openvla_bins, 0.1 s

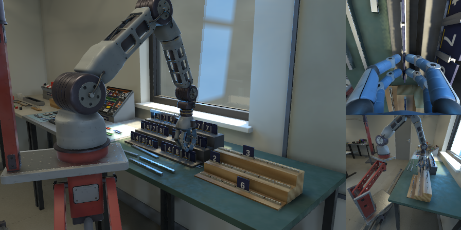R 59 147 1368, 0 97 23, 73 -15 67, 9, tips 18 -12 147, 18 12 147, -18 12 146, -18 -12 146. Base. Camera 516, 0 -98 -22

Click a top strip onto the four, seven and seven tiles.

115 128 123 128 128 128 41 128 128 128 128 128 128 128 127 128 128 128 128 128 128 128
